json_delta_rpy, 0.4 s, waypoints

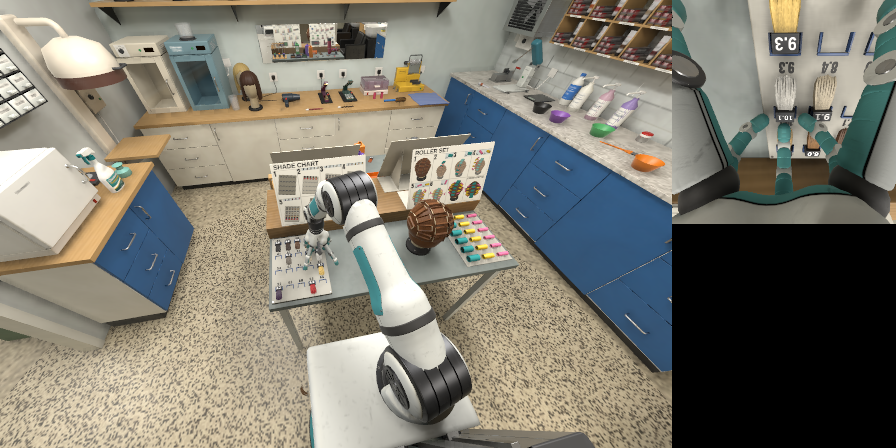R 639 138 32, -1 0 -100, 81 58 -1, 97, tips 0 -119 127, 111 -36 129, 16 21 146, -14 20 147, -26 -9 145. Base. Head -11 48. Camera 21 173 906, 65 -13 -75, -19 -98 0

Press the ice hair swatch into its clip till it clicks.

{"arm": {"position": {"x": -18.9, "y": 0.8, "z": 10.1}, "rotation": {"roll": -0.1, "pitch": 0.0, "yaw": 0.1}, "thumb": {"thumb_x": 0.0, "thumb_y": 0.0, "thumb_z": 0.2}, "index": {"index_x": 0.5, "index_y": -0.2, "index_z": -0.5}, "middle": {"middle_x": 0.9, "middle_y": 0.4, "middle_z": 0.3}, "ring": {"ring_x": 0.1, "ring_y": 0.3, "ring_z": 0.3}, "little": {"little_x": 1.0, "little_y": 0.0, "little_z": 1.0}}}
